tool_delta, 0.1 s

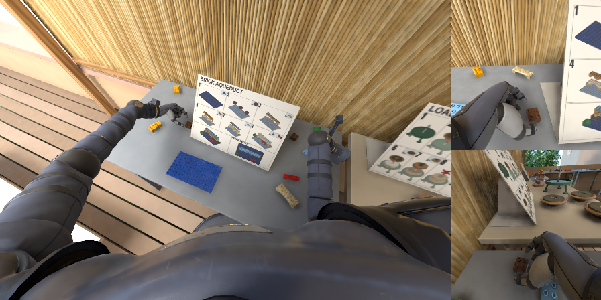R 510 606 349, 39 79 48, 78 0 -63, 30, tips 15 15 125, 15 78 125, 6 44 74, -10 41 66, -22 39 59. L -214 596 526, 60 79 -14, -23 0 -97, 30, tips 15 -16 124, 15 -78 125, 6 -44 74, -10 -40 66, -22 -39 60. Base. Head -8 60. Camera 1384, 0 87 50, 100 0 0

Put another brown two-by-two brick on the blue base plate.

R496499513500500500493t500505500i500496500m500500500r500500500l500500500 L500500500500500500499t500500500i500500500m501500500r500500500l500500500 B500500500 E500500
